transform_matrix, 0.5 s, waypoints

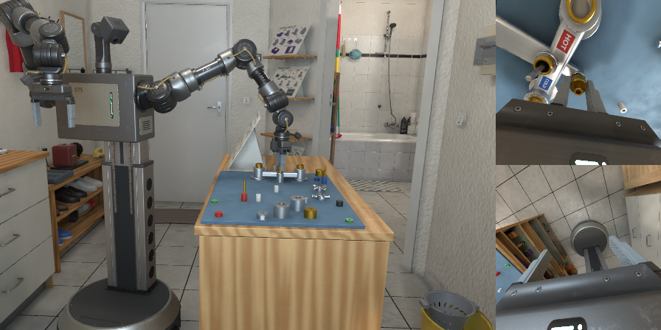R 453 60 1144, 0 0 -100, 0 -100 0, 110. L -62 732 935, 0 0 -100, 88 48 0, 28. Base. Camera 1558 907 1292, -96 -19 -21, -20 98 3
right matrix: 1.000 0.000 0.000 0.453 0.000 -1.000 0.000 0.060 0.000 0.000 -1.000 1.144; gripper: 0.110
left matrix: -0.479 0.878 0.004 -0.062 0.878 0.479 -0.004 0.732 -0.005 0.001 -1.000 0.935; gripper: 0.028
base: 0.000 0.000 0.000

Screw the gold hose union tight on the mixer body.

right matrix: 1.000 0.000 0.000 0.453 0.000 -1.000 0.000 0.061 0.000 0.000 -1.000 1.144
left matrix: 0.206 0.979 0.004 -0.064 0.979 -0.206 -0.001 0.733 0.000 0.004 -1.000 0.935; gripper: 0.000
